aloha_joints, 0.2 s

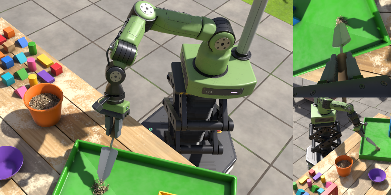R joints 89 72 78 83 56 20 120, 348 -401 170, 39 -1 -92, -44 -88 -18, 23. Torso joints 106. Camera 1091 -412 1165, -67 10 -73, 6 99 9
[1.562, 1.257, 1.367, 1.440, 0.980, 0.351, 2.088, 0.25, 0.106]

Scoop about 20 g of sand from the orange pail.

[1.489, 1.234, 1.326, 1.348, 1.022, 0.406, 2.076, 0.00, 0.106]
